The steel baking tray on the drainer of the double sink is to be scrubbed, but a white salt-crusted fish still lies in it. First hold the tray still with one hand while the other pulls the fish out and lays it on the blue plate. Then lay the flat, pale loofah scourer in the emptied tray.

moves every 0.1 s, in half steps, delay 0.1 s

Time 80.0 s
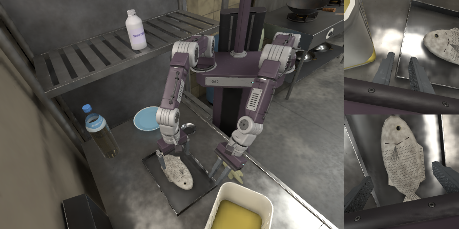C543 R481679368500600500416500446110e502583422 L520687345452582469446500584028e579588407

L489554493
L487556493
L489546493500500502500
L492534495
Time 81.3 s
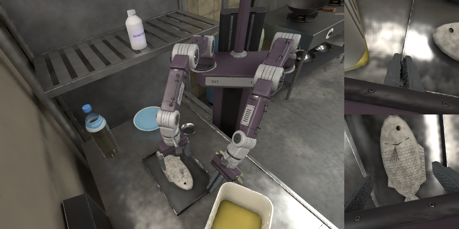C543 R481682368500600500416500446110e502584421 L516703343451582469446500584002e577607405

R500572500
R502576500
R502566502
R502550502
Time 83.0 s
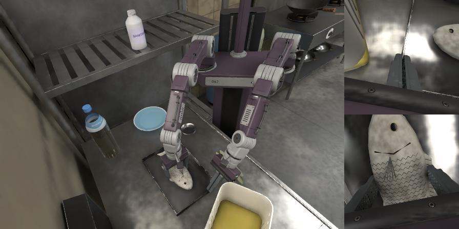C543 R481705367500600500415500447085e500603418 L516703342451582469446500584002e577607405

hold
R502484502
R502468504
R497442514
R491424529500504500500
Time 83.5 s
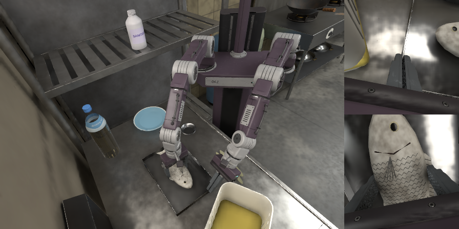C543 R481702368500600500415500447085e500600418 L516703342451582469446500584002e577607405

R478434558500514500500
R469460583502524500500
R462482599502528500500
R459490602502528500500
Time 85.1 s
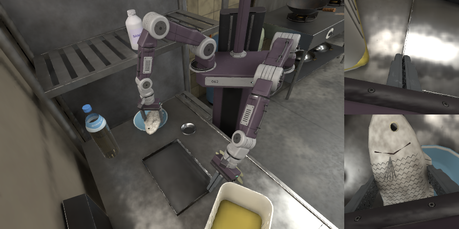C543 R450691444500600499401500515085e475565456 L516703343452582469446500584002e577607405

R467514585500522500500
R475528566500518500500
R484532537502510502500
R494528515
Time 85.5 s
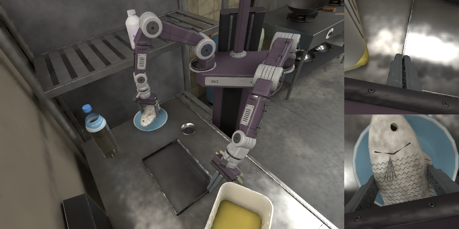C543 R444695459501600499404501529085e468568467 L516703343452582469446500584002e577607405

R500514504
R502502500
hold
hold
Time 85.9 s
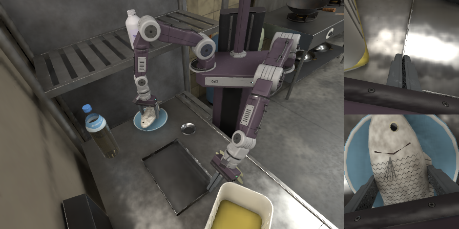C543 R443699461500600500405500530085e465571467 L516703343452582469446500584002e577607405

hold
R502498502
R502502502
R502506502
R504506502
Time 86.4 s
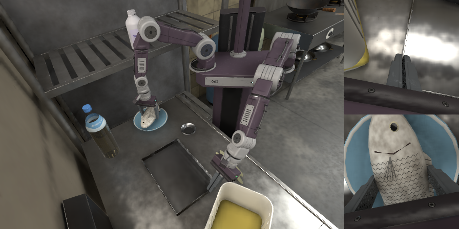C543 R442700461500600500405500530085e465572467 L516703343452582469446500584002e577607405

R504504502
R504502500
R502502500
R502502500
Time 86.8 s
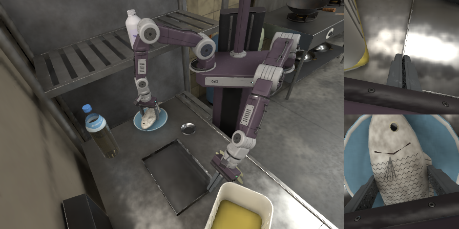C543 R443702461500600500405500530085e464574467 L516703343452582469446500584002e577607405

R502500502
R502500502
R502494502
hold
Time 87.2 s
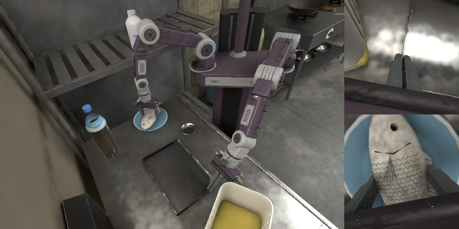C543 R443703461500600500405500530085e464575467 L516703343452582469446500584002e577607405

hold
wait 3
R504498500500500500521
hold
hold
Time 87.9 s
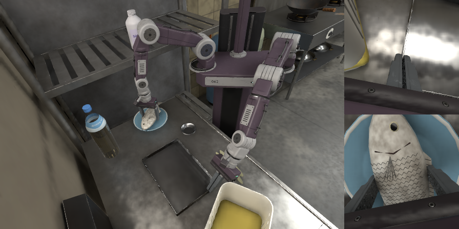C543 R442703461500600500405500530085e464574467 L516703343452582469446500584002e577607405

hold
hold
hold
R502484502 L502498502500500500526
R502466500
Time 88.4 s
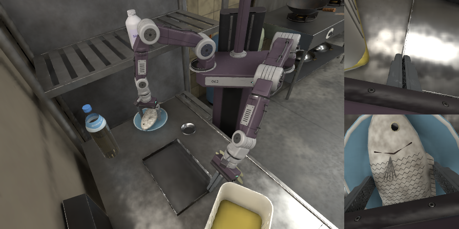C543 R443702461500600500405500530106e464574467 L516703343452582469446500584002e577607405

R509438495
R520418486 L504496502
R544426466500494500500 L508484505
R568450445502488500500 L511470507
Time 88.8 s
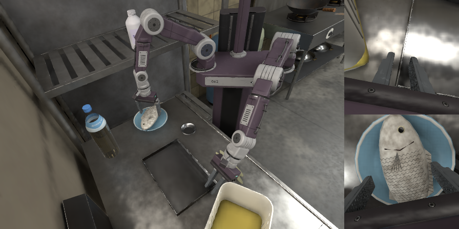C543 R444691459499600500405500530106e470565467 L516703343452582469446500584028e577607405

R582474430502484500500 L521446510
R586490425500484498500 L535430512500500498500
R588496425500484498500 L561432510505500490500
R590496427500484500500 L588446509512500485500
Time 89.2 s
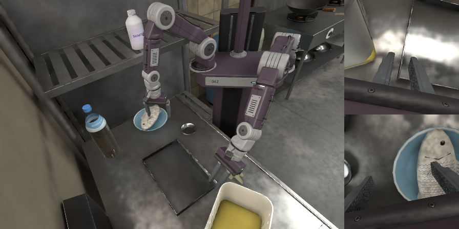C543 R461685443499600501402499519106e481557458 L521691344453582469446500584028e579595406

R590494425500484500500 L606466503514500479500
R591496423500486500500 L617484498517500476500
R591496423500486498500 L619492494517500476500
R588496425500484498500 L619492494517500476500
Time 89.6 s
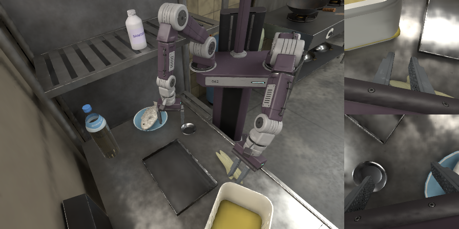C543 R479684427498600503400497509106e493556446 L542685344465591478446500584028e587583404

R588496425500484498500 L617490496517500474500
R590498425498484498500 L617488496515500473500
R591498423498486498500 L619488496515500473500
R588496425500486498500 L617488496515500475500
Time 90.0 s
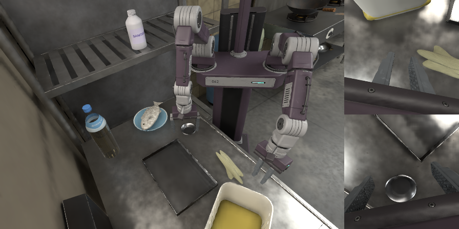C543 R497683411498600503400498497106e506557437 L566683342481597488447500585028e595581402

R588496425500484500500 L611490496515498475500
R589496423500484500500 L601490496514498477500
R588498425500484498500 L577492498510500483500
R588498425500486498500 L548494499505500488500
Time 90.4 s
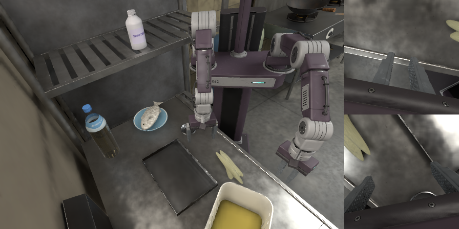C543 R515682395496600504401497487106e519561430 L587681341496600498446499584028e602584399

R586496425500486498500 L524496501503500492500
R586496425500484498500
R582496428500484498500
R575498435498486500500
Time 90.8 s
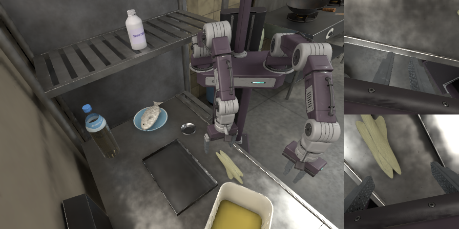C543 R533682379496600505403497476106e530569424 L592680341500600500446500584028e603585398

R557498452498490500500
R535498470
R516498486498498498500
R504500496
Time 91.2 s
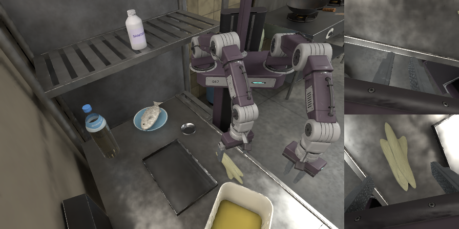C543 R543681370495600505405497470106e537578420 L592680341500600500446500584028e603585398

hold
R500498502500500500500
R500498502
hold
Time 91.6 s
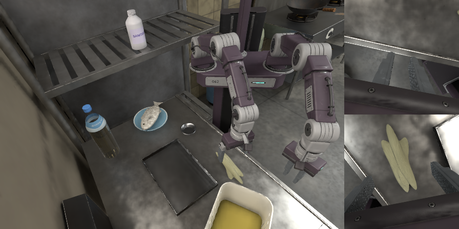C543 R543681369496600504405497470106e537579420 L592680341500600500446500584028e603585398

hold
hold
R496498504 L498498504
hold
hold
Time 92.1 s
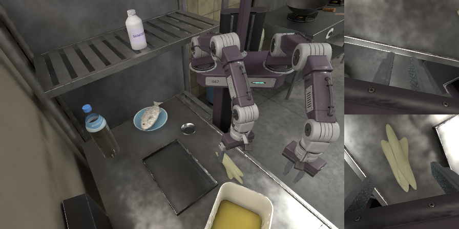C543 R543682369496600504405497470106e537579420 L592680341500600500446500584028e603585398

hold
R500510502500500500474
R500524504
R500548504500502500500 L498498502
R500568504
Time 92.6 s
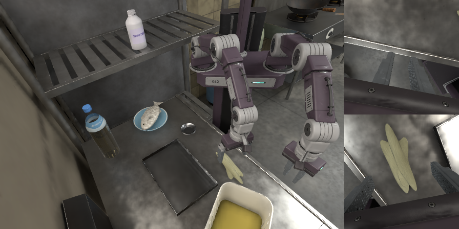C543 R543683369496600504405497470106e537580419 L592680341500600500446500584028e603585398

R500578502
R500574502
R500560504
R500544502
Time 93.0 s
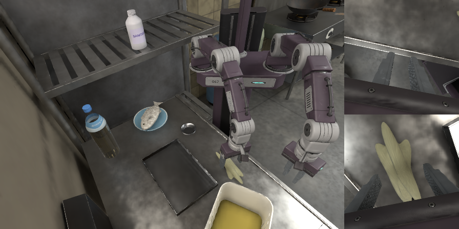C543 R543699370496600505404498471080e537592416 L591680341500600500446500584028e603585398

R500526502
R500516502
hold
hold
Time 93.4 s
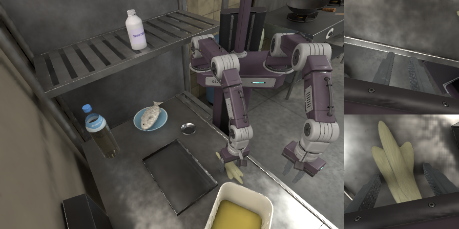C543 R543706370496600505404498471079e537597415 L591680341500600500446500584028e603585398

hold
R500504502500502502463
hold
hold
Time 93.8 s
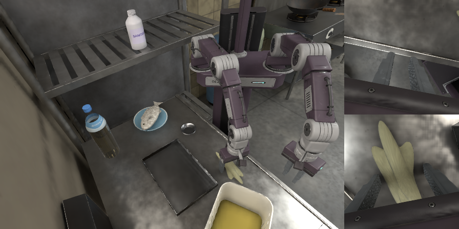C543 R543706370497600505404498471080e537597415 L591680341500600500446500584028e603586398

hold
hold
L498498502
hold
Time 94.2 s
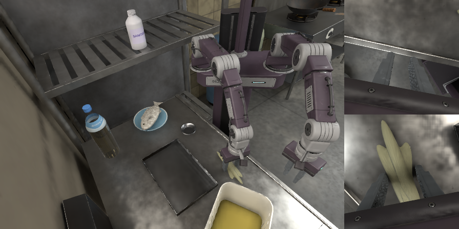C543 R544706370497600505404498471050e537597415 L592680341500600500446500584028e603586398

hold
hold
R496500502
R498492502
R500480502 L498498502
